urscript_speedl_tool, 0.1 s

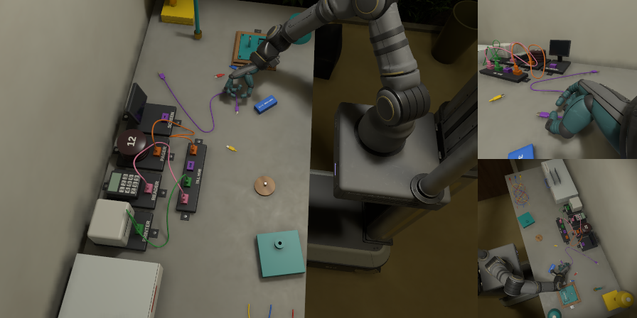R 38 1019 710, -6 71 -71, -100 0 9, 6, tips 14 26 91, 15 53 92, 5 36 62. Base. Camera 1047, 4 90 44, 100 -4 0

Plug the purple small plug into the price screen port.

speedl(in_tool([0.005, 0.004, 0.074, 0.19, -0.01, -0.19]), a=5)
rq_move(237)
set_thumb([0.000, 0.000, 0.000])
set_index([0.000, 0.000, 0.000])
set_middle([0.000, 0.000, 0.000])
set_base([0.000, 0.000, 0.00])
